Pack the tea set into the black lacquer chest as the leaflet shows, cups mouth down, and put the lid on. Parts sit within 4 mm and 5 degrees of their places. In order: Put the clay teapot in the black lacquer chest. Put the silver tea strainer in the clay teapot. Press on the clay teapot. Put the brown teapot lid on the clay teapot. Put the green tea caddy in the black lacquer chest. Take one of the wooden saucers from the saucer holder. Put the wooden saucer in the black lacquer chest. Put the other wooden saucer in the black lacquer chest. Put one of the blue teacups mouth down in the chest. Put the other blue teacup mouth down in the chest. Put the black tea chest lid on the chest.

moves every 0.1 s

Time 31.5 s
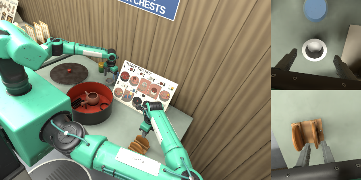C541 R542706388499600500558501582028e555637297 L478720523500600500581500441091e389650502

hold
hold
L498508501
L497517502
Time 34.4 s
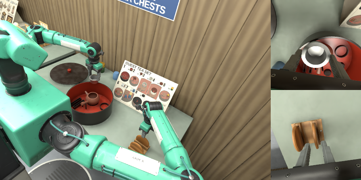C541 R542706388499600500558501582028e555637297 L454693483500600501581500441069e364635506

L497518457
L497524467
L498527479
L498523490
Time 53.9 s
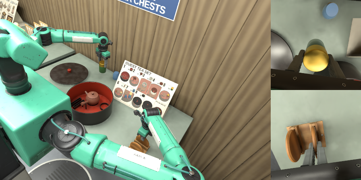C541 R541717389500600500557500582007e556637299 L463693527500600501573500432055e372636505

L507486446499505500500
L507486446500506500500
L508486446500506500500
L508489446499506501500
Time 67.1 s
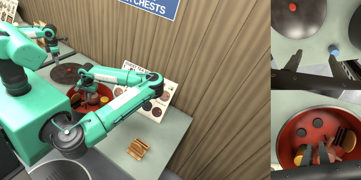C541 R453698439500600501402499522015e536623398 L386681502501600500557500418066e296638482

R542502463499481500500e533501454
R542502463500482500500
R542502464500482500500
R542502464499482499513
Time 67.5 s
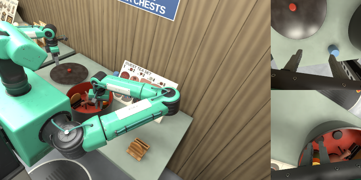C541 R474699422499600501400499491016e551624376 L386681502501600500557500418066e296638482

R542502464499482499500
R541502464500482500500e519505435
R541502463500482500500
R541501463500482499500
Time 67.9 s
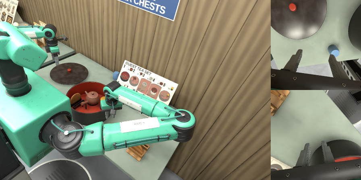C541 R493700407499600501407500464028e560627348 L386681502501600500557500418066e296638482

R542501464500481499500
R542502464500481500500
R542502464499482500500e493512431
R542502465499482499500e488511436
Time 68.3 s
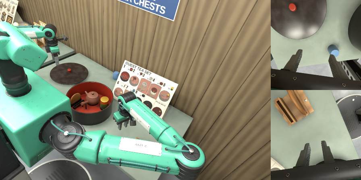C541 R512701393499600500420499440028e560633317 L386681502501600500557500418066e296638482

R541501465500482499500e483513438
R540502466500482499500
R537504469500482499500
R531506474500484499500
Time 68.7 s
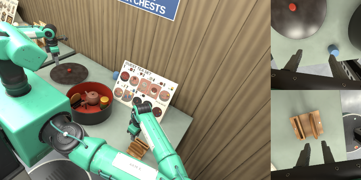C541 R527702380499600500436500423028e553640291 L386681502501600500557500418066e296638482

R520508483500491499500
R510509491
R504506497
hold
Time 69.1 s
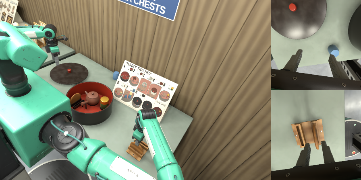C541 R533706376500600500443500418028e549643284 L386681502500600500557500418066e296638482

hold
R499499499500500500500
hold
R499501499
R499508500
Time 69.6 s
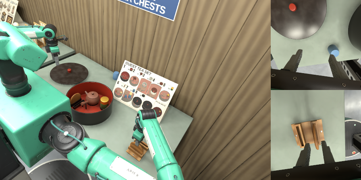C541 R533707376500600500443500418028e549643284 L386681502500600500557500418066e296638482

R499515500
R499519500
R499519500
R499515499
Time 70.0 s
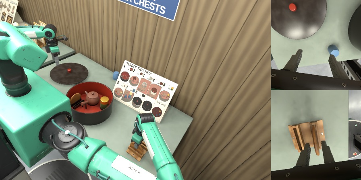C541 R533715376500600500443500418028e550643286 L386681502500600500557500418066e296638482

R500510499
R500505499
hold
hold
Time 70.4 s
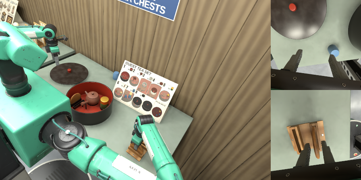C541 R533717376500600500443500418028e551644286 L386681502500600500557500418066e296638482

R499499499500500500472
hold
hold
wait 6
R499499500
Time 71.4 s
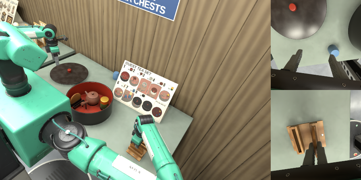C541 R533717376500600500443500418007e551644286 L386681502500600500557500418066e296638482

hold
hold
R499497499
R499487499
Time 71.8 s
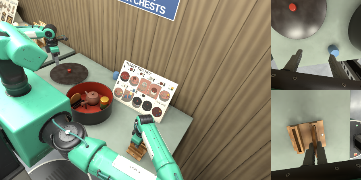C541 R533717376500600500443500418007e551644286 L386681502500600500557500418066e296638482

R499476500
R496469503
R490468507
R482472514499497500500
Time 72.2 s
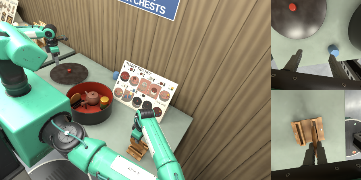C541 R531705378500600500443500418007e551642287 L386681502500600500557500418066e296638482

R476478519499493500500e515483532
R469481525500486500500e518481540
R464482529501479500500e517480551
R461485531500477501500e516479559
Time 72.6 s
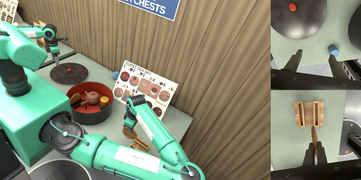C541 R518696388500600500460500408007e558635304 L386681502500600500557500418066e296638482

R460486532500478501500e513479562
R460487533501480500500e509479563
R460488533501481500500e504480565
R460488532500482501500e499482565
